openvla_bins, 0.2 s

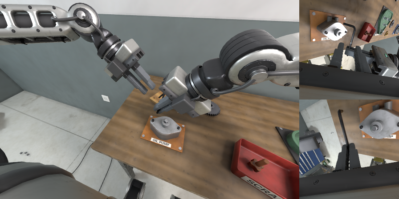R 28 25 303, -55 41 73, 76 61 23, 4. L -7 -36 313, 66 67 34, 68 -35 -65, 25. Base. Head 19 44. Camera 1208, 0 -72 -70

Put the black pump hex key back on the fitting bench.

127 125 129 137 111 143 0 142 139 134 128 129 128 57 128 128 128 128 128
